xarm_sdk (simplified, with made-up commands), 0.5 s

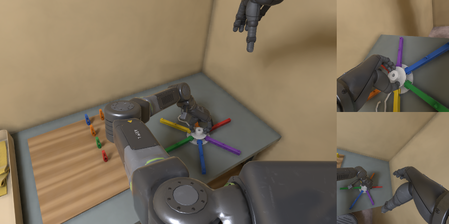R 434 45 506, -1 0 -100, 100 0 -1, 96, tips 15 -12 123, 21 106 124, 4 106 125, -13 107 122, -28 104 102. L 518 88 40, 0 1 -100, 1 100 1, 39, tips 15 -21 124, 24 -75 125, 6 -74 125, -9 -40 66, -21 -39 59. Base. Camera -97 260 741, 72 -4 -69, -2 -100 4
right.set_servo_cartesian([434.3, 45.2, 505.8, -179.7, 0.2, 90.0])
right.set_gripper_position(850)
right.move_thumb(14.9, -12.0, 123.1)
right.move_index(21.1, 105.6, 124.2)
right.move_middle(3.9, 106.3, 125.3)
right.move_ring(-12.6, 106.7, 121.6)
right.move_little(-28.2, 104.4, 102.2)
left.set_servo_cartesian([518.2, 87.9, 40.5, 179.3, -0.1, 179.4])
left.set_gripper_position(342)
left.move_thumb(15.5, -21.0, 124.1)
left.move_index(23.5, -75.0, 125.1)
left.move_middle(6.3, -74.2, 125.1)
left.move_ring(-9.5, -39.9, 65.7)
left.move_little(-20.9, -38.9, 58.9)
base.move(0.0, 0.0, 0.0)

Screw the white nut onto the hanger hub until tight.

right.set_servo_cartesian([435.3, 44.6, 505.3, -179.7, 0.3, 90.0])
left.set_servo_cartesian([518.9, 86.8, 41.9, 179.7, 0.1, 216.1])
left.set_gripper_position(370)
left.move_thumb(15.6, -18.1, 124.4)
left.move_index(23.5, -75.7, 125.2)
left.move_middle(6.3, -75.1, 125.4)
left.move_ring(-9.5, -40.1, 66.6)
left.move_little(-20.5, -38.9, 59.5)
base.move(0.0, -0.1, 0.0)
